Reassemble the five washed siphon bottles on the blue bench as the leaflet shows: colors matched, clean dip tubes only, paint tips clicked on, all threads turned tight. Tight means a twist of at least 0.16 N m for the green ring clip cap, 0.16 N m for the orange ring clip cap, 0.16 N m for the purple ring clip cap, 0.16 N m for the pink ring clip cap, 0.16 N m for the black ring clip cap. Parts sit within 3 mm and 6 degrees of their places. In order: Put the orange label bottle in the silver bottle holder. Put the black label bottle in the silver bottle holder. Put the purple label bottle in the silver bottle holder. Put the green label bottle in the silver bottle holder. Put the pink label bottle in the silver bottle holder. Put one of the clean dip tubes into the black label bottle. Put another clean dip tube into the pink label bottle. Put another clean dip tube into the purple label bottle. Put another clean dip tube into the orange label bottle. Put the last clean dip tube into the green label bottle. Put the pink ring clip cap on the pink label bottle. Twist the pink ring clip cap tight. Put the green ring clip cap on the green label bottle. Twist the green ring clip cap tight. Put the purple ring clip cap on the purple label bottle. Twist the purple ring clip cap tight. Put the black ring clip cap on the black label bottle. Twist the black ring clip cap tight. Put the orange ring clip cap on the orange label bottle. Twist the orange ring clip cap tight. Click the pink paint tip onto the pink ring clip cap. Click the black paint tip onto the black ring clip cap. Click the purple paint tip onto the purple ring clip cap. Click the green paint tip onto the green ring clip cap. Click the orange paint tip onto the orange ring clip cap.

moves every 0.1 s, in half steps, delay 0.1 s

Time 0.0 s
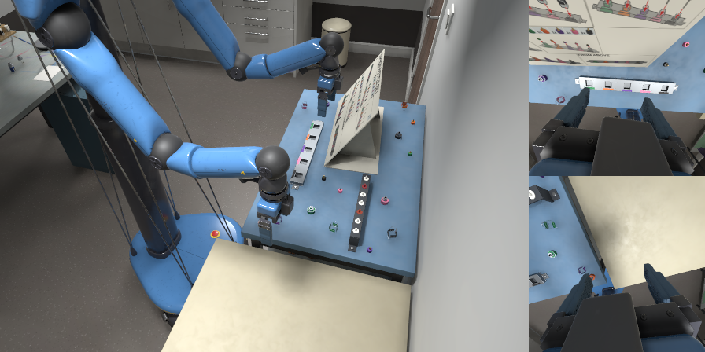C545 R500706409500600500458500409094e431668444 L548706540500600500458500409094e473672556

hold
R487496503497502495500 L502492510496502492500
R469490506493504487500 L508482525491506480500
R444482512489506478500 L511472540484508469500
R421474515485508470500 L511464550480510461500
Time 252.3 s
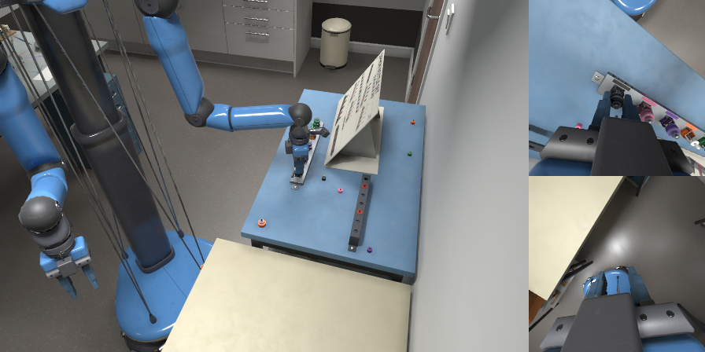C545 R385712371512597478412500453040e343685448 L522742500500600500493500600024e442685510

L500500500500500500510
L500500500500500500509
hold
hold
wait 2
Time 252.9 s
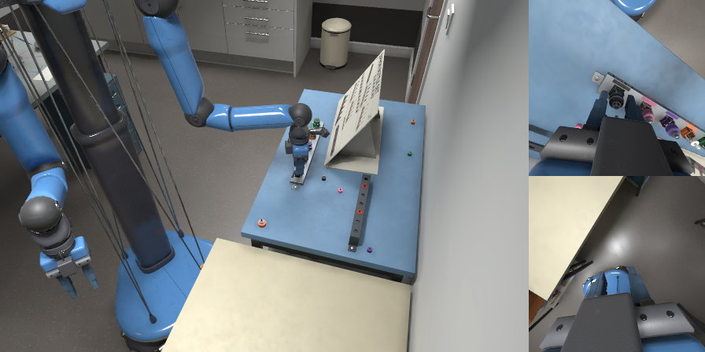C545 R385712371512597478412500453040e343685448 L522742500500600500493500600033e442685510

L500498500500492500500
L500498500500452500500
L500500500500412500500
L499500502500394500500
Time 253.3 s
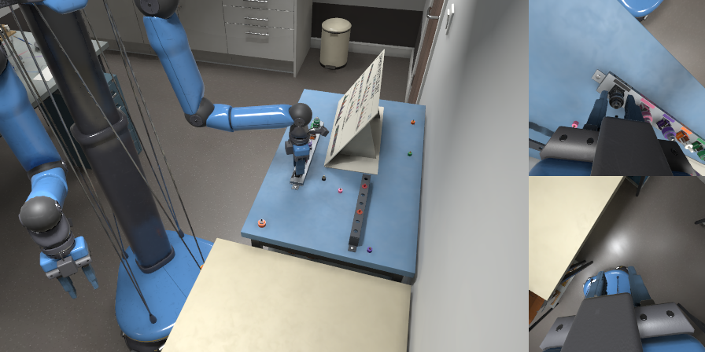C545 R385712371512597478412500453040e343685448 L522742500500600500468500595033e442684510

L500500500500392500500
L500500500500390500500
L500500500498390499500
L500498500498390499500
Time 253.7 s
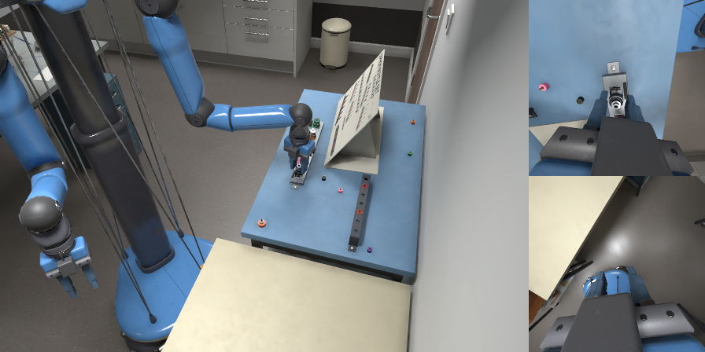C545 R385712371512597478412500453040e343685448 L522742500500600500413500549033e442684510

L500498500500392500500
L500500500500392500500
L500500500500392500500
L498500499500390500500
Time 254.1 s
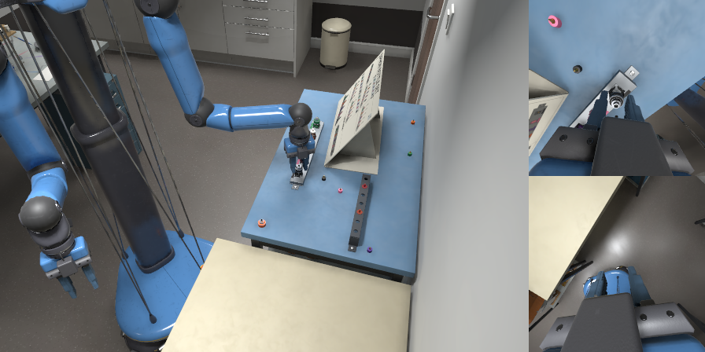C545 R385712371512597478412500453040e343685448 L522742500501600500409501458033e442685510

L500500500500390500500
L499500502500392500500
L499500502500392500500
L500500500500390500500
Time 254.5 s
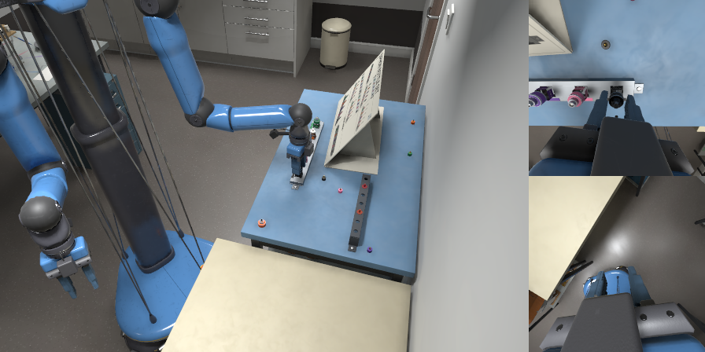C545 R385712370512597478412500453040e343685448 L522742500500600500460500408033e442685510

L500498500498390499500
L500498500498392499500
L500500500500392500500
L500500500500390500500
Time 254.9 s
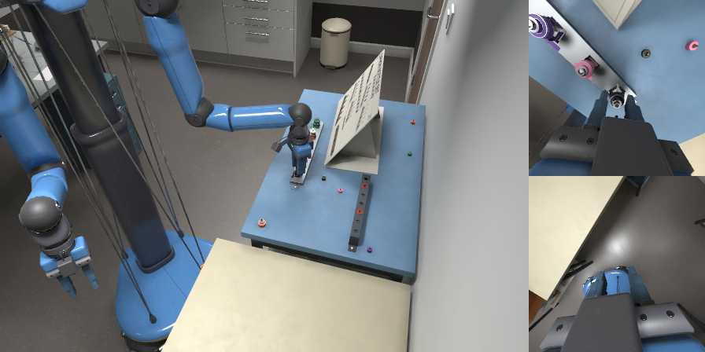C545 R385712371512597478412500453040e343685448 L522742500500600500551500414033e442685510

L500500500500390500500
L500500500498392499500
L500498500498392499500
L500498500500390500500
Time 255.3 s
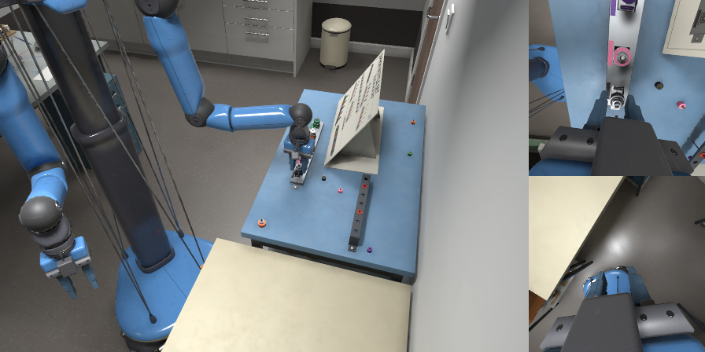C545 R385712370512597478412500453040e343685448 L522742500500600500596500470033e442685510

L500500500500390500500
L500500500500392500500
L500500500500392500500
L500500500500390500500
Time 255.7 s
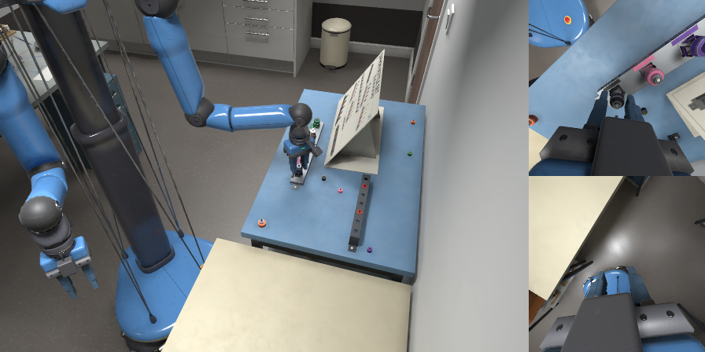C545 R385712371512597478412500453040e343685448 L522742500500600500586500551033e442684510

L500500500500398500467
L500498500500438500500
L500498500500478500500
hold
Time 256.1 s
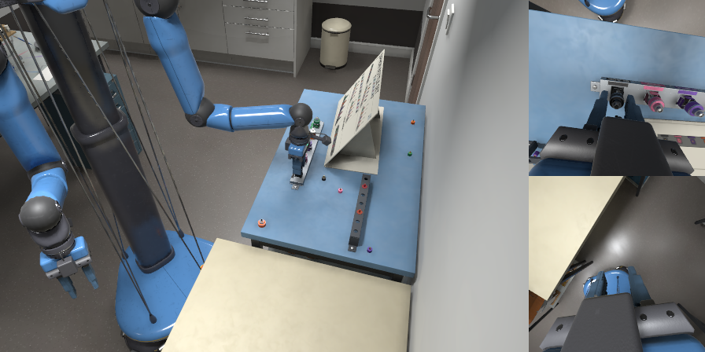C545 R385712371512597478412500453040e343685448 L522742500500600500534500594033e443684510

hold
hold
L500500500500508500500
L499500502500548500500
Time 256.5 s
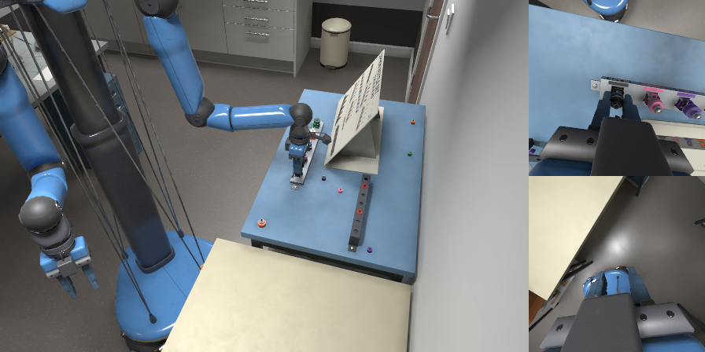C545 R385712371512597478412500453040e343685448 L522742500500600500532500595024e443684510

L499500502500588500500
L500500500500604500500
L500500500500608500500
L500500500500610500500
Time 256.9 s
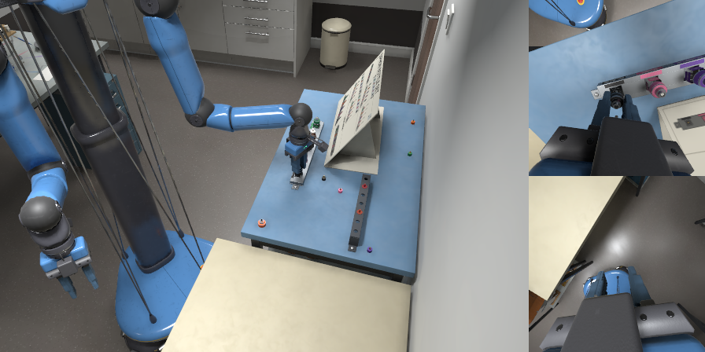C545 R385712370512597478412500453040e343685448 L522742500500600500577500563024e442684510

L498500499500610500500
L498500499500610500500
L498500499500608500500
L498500499499608502500
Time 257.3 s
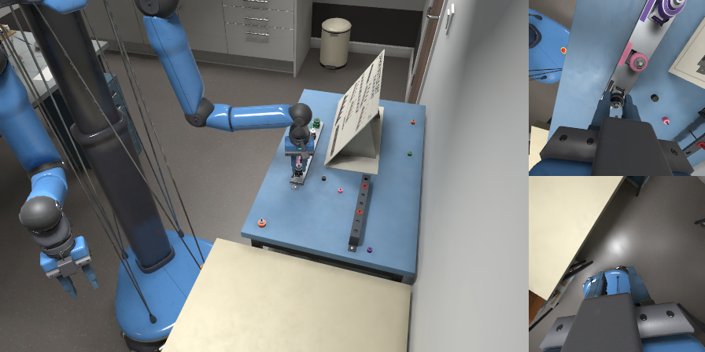C545 R385712371512597478412500453040e343685448 L522742500501600500599499484024e442685510

L498500499499610502500
L498500499499610502500
L498500499502608501500
L498500499502610501500
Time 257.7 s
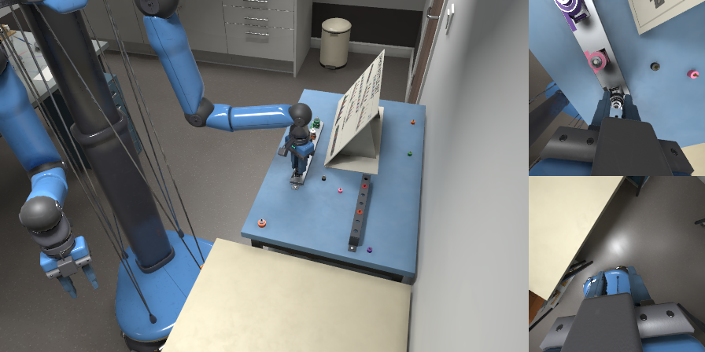C545 R385712371512597478412500453040e343685448 L522742500501600500554500416024e442685510

L497500500499610502500
L497500500499608502500
L497500500500610503500
L497500500502610501500
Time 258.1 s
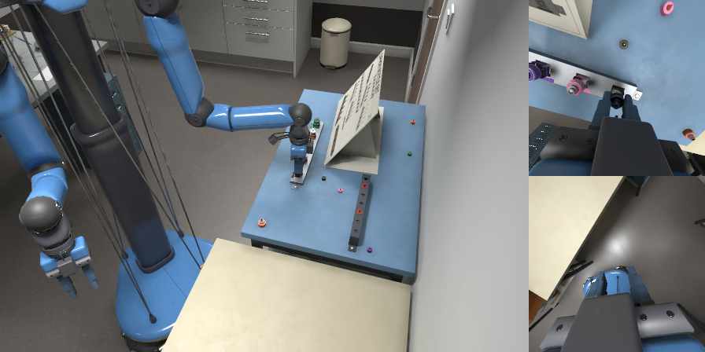C545 R385712371512597478412500453040e343685448 L522742500501600500474500403024e442685510

L497500500500608500500
L497500500500610503500
L497500500500610503500
L497500500502608501500
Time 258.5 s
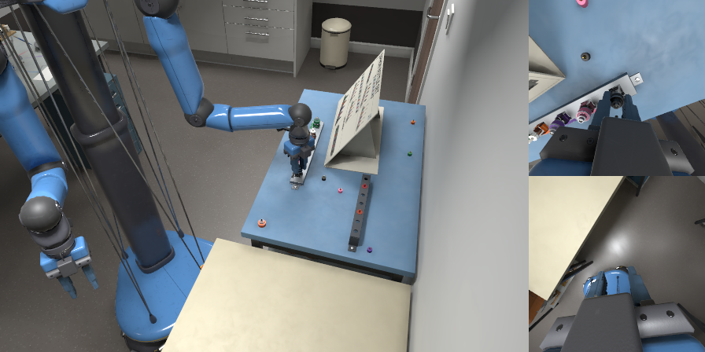C545 R385712370512597478412500453040e343685448 L522743500501600500406500465024e442685510

L497500500500608500500
L497500500500610500500
L499500502502610501500
L499500502502610501500
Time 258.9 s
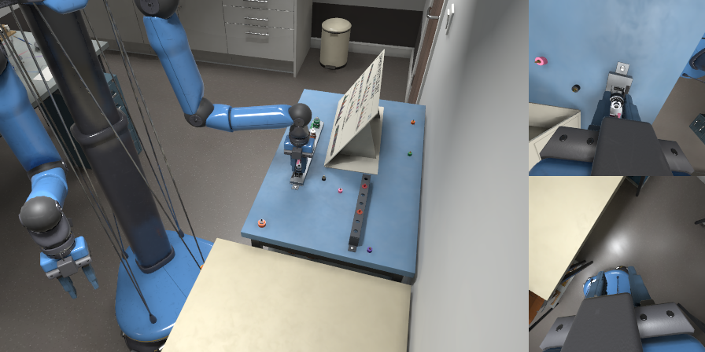C545 R385712370512597478412500453040e343685448 L522743500501600500407501536024e442685510

L499500502500608503500
L497500500502608501500
L497500500500602500500
L499500502500564500500
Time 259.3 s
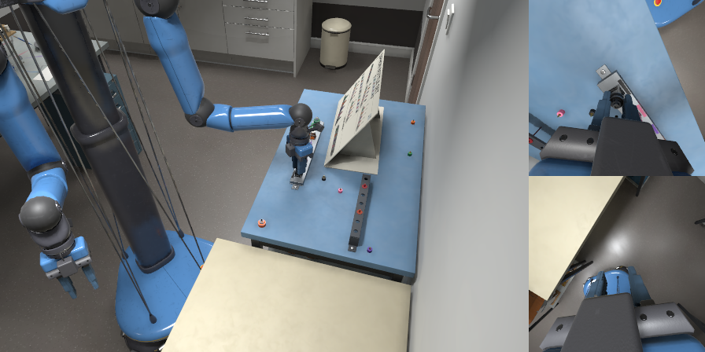C545 R385712370512597478412500453040e343685448 L522743500501600500465500594024e442685510

hold
hold
L499500502502500501500
L499500502502500501510
L499500502502500501509
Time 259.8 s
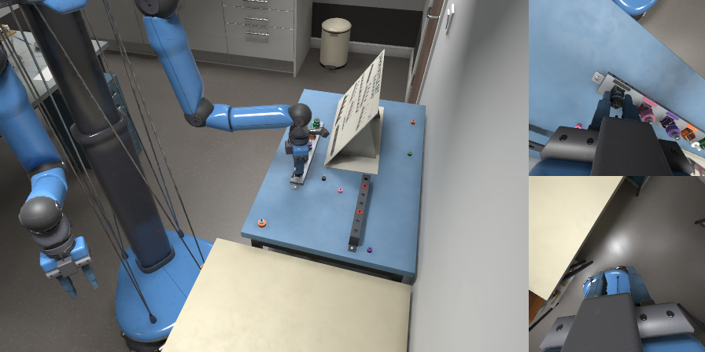C545 R385712370512597478412500453040e343685448 L522743500501600500492500600024e442685510

hold
hold
L500498500
hold
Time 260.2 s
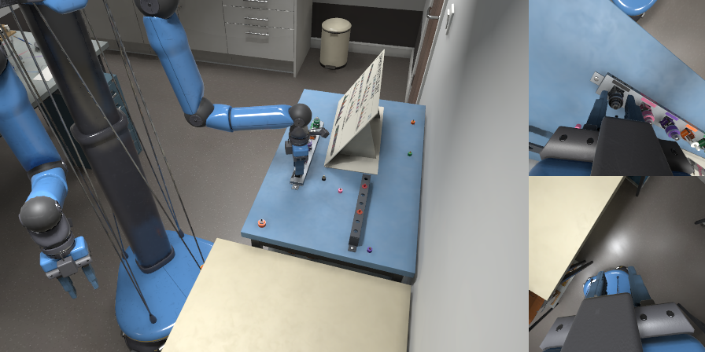C545 R385712371512597478412500453040e343685448 L522743500500600500492500600033e442685510

L501498498500492500500
L500500500500454500500
L500500500500412500500
L500500500498392499500
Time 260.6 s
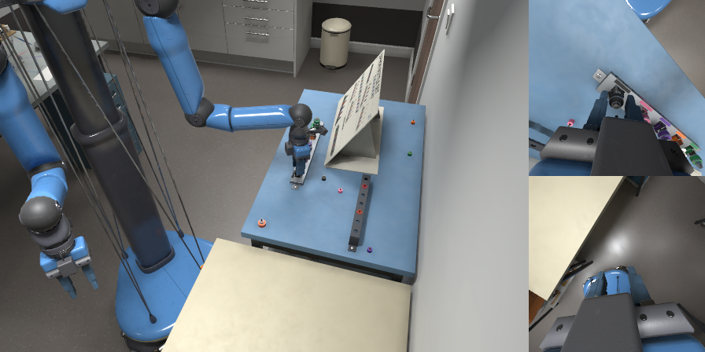C545 R385712370512597478412500453040e343685448 L522743500500600500468500595033e442685510

L500500500498390499500
L500500500500390500500
L500500500500388500500
L500500500500388500500
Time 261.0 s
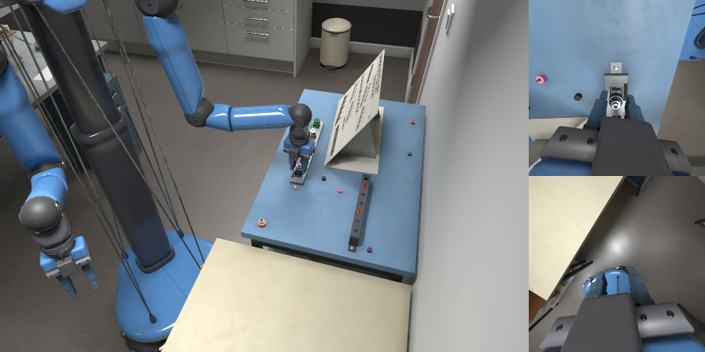C545 R385712371512597478412500453040e343685448 L522743500500600500408500539033e442685510

L500500500500390500500
L500498500500390500500
L500498500500390500500
L500500500500390500500
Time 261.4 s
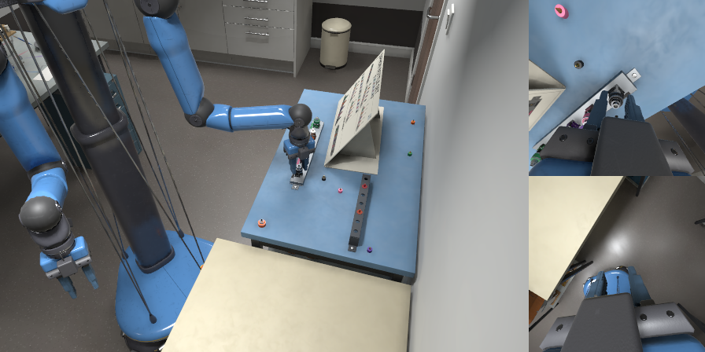C545 R385712371512597478412500453040e343685448 L522743500500600500415500447033e442685510

L500500500500390500500
L500500500498388499500
L500500500498388499500
L499500502500390500500
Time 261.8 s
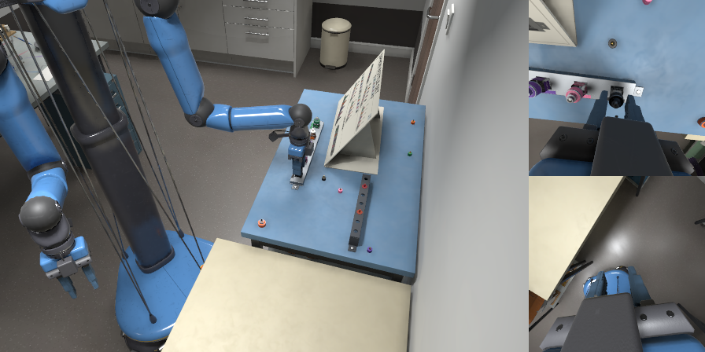C545 R385712370512597478412500453040e343685448 L522743500501600500485500401033e442685510

L499500502500390500500
L500500500500388500500
L500500500500390500500
L500498500498390499500
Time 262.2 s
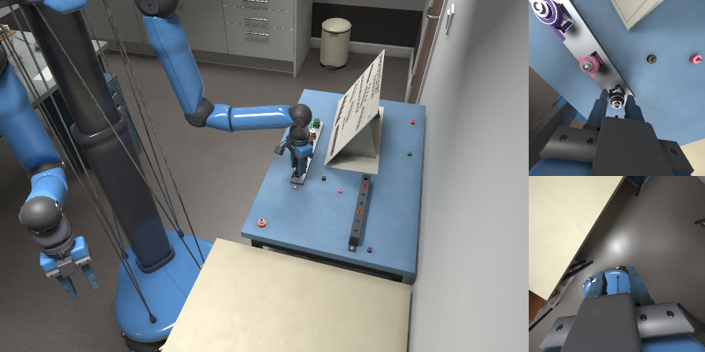C545 R385712371512597478412500453040e343685448 L522743500500600500556500417033e442685510

L500500500498390499500
L500500500500390500500
L500500500500390500500
L500500500500388500500
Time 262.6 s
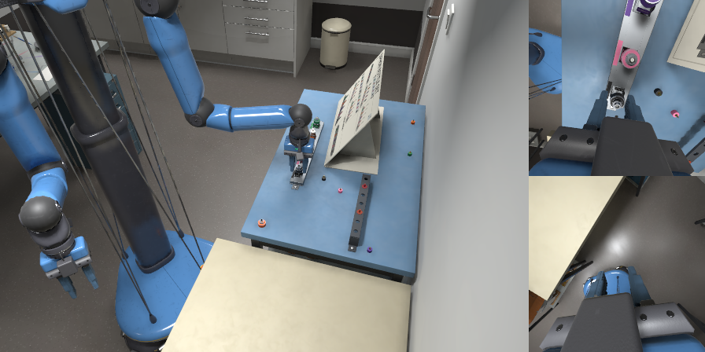C545 R385712371512597478412500453040e343685448 L522743500500600500600500497033e442684510

L500500500500388500500
L500498500500390500500
L500500500498398499467
L500500500498436499500
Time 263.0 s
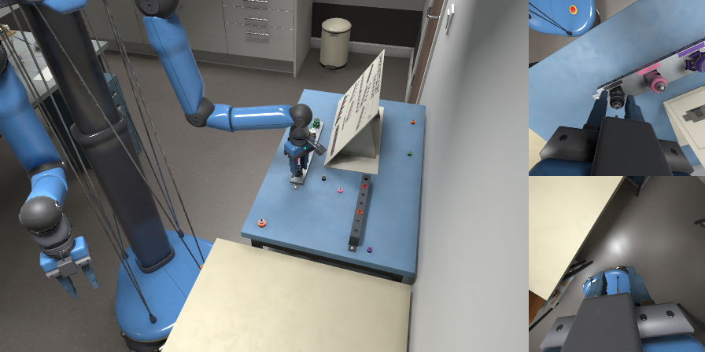C545 R385712370512597478412500453040e343685448 L522743500500600500570500572033e442684510

L499500502500478500500
L500498500
hold
hold
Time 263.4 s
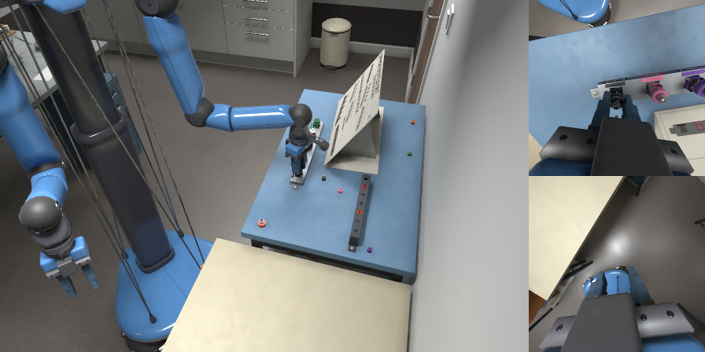C545 R385712371512597478412500453040e343685448 L522743500500600500562500578024e442684510

L500500500500508500500
L500500500500546500500
L500500500500588500500
L500500500500606500500
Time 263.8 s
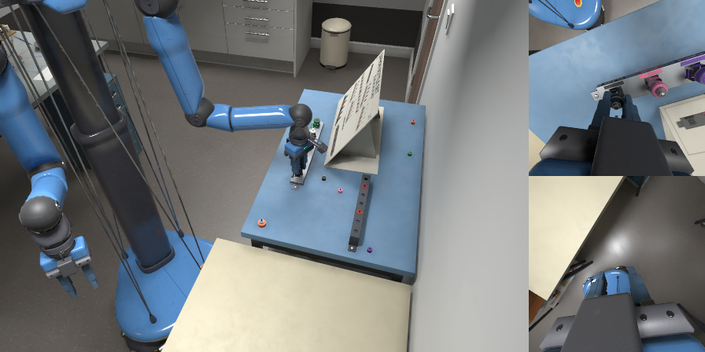C545 R385712371512597478412500453040e343685448 L522743500500600500579500561024e442684510

L498500499500608500500
L498500499500610500500
L498500499499610502500
L498500499499608502500
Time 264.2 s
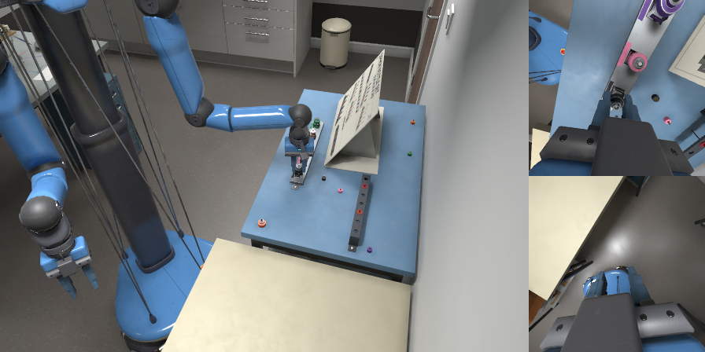C545 R385712371512597478412500453040e343685448 L522743500501600500598499482024e442685510

L498500499500608500500
L498500499500610500500
L498500499500610503500
L497500500500608503500
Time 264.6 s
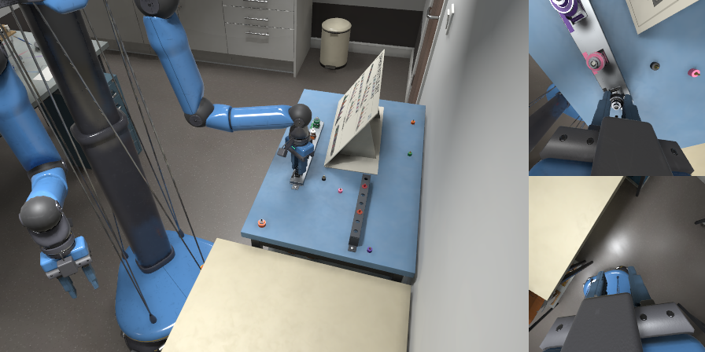C545 R385712371512597478412500453040e343685448 L522743500501600500552500415024e442685510

L497500500500602500500
L497500500500564500500
hold
hold
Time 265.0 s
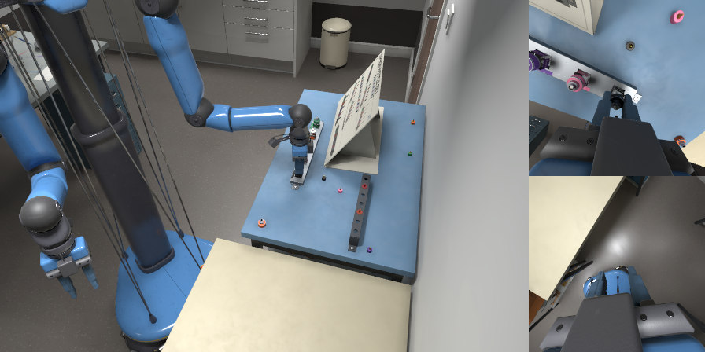C545 R385712370512597478412500453040e343685448 L522743500501600500495500400024e442685510

hold
L497500500500538503500
L497500500500578503500
L497500500500590500500
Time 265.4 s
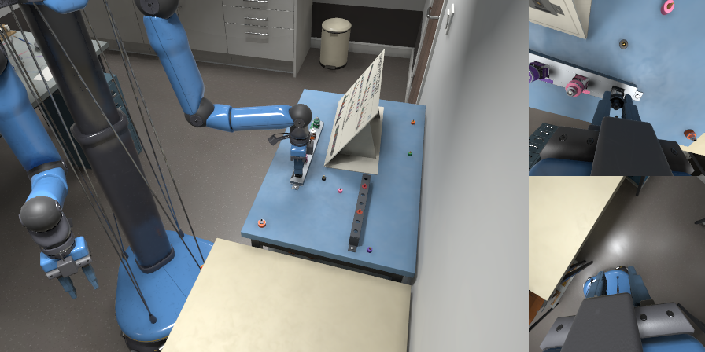C545 R385712370512597478412500453040e343685448 L522743500501600500475500403024e442685510

L497500500500590500500
L497500500502590501500
L497500500502590501500
L497500500500592503500
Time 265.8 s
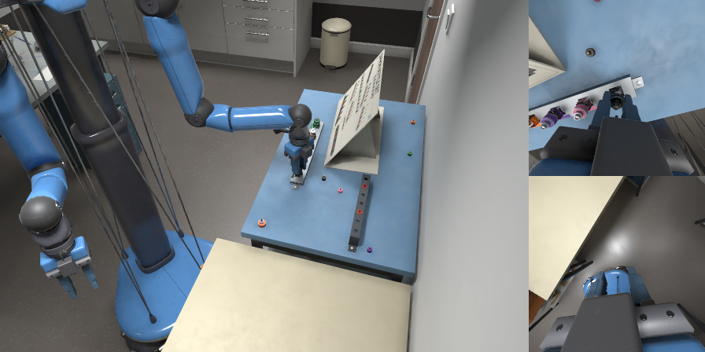C545 R385712370512597478412500453040e343685448 L522743500501600500415501448024e442685510

L500500500500488500500
hold
hold
hold
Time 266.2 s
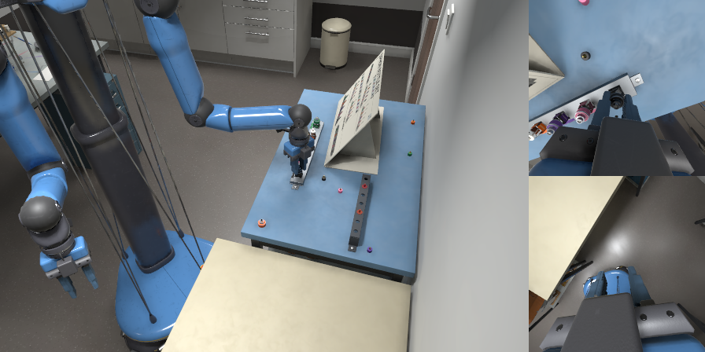C545 R385712371512597478412500453040e343685448 L522743500501600500417501444024e442685510

hold
L500498500500536500500
L500498500500572500500
L500500500500582500500
L500500500500584500500
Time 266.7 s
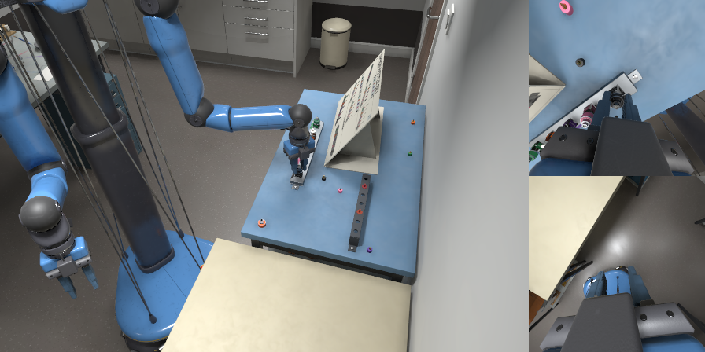C545 R385712371512597478412500453040e343685448 L522743500501600500405501468025e442685510

L500500500503586500500
L500500500503580500500
L500500500500550500500
L500500500500520500500
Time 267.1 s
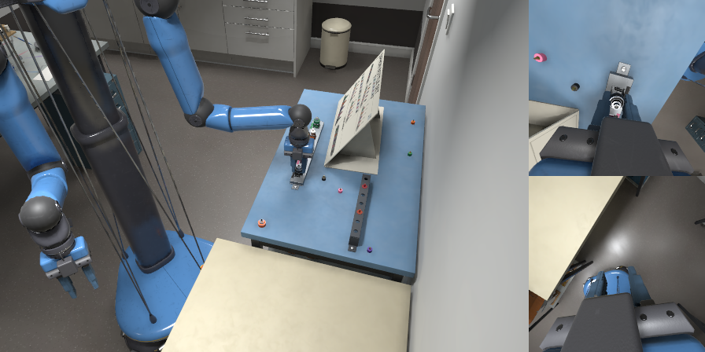C545 R385712370512597478412500453040e343685448 L522743500501600500406501533025e442685510

hold
hold
L500500500500500500510
L500500500500500500509
hold
